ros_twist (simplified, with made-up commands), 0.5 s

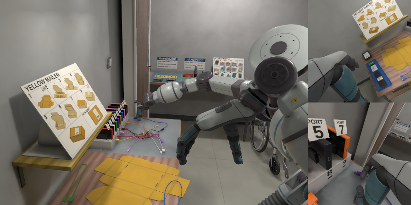R 828 -779 12, 24 7 -97, 24 -97 -1, 11, tips 24 37 133, 25 82 137, 9 54 93. L 456 451 479, 0 0 -100, -100 0 0, 119, tips 21 14 152, 30 -130 154, 6 -130 154. Base. Camera 566 998 825, 7 -94 -35, -100 -8 2

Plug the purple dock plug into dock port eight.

right_twist: {linear: {x: -0.001, y: 0.000, z: 0.012}, angular: {x: 0.00, y: 0.00, z: 0.00}}
right_gripper: {position: 0.006}
right_thumb: {thumb_x: -0.001, thumb_y: 0.006, thumb_z: -0.004}
right_index: {index_x: 0.004, index_y: -0.021, index_z: -0.012}
right_middle: {middle_x: 0.000, middle_y: 0.000, middle_z: -0.002}
left_twist: {linear: {x: 0.000, y: 0.000, z: 0.000}, angular: {x: 0.00, y: 0.00, z: 0.00}}
left_gripper: {position: 0.119}
left_thumb: {thumb_x: 0.000, thumb_y: 0.000, thumb_z: 0.000}
left_index: {index_x: 0.000, index_y: 0.000, index_z: 0.000}
left_middle: {middle_x: 0.000, middle_y: 0.000, middle_z: 0.000}
cmd_vel: {linear: {x: 0.000, y: 0.000}, angular: {z: 0.000}}
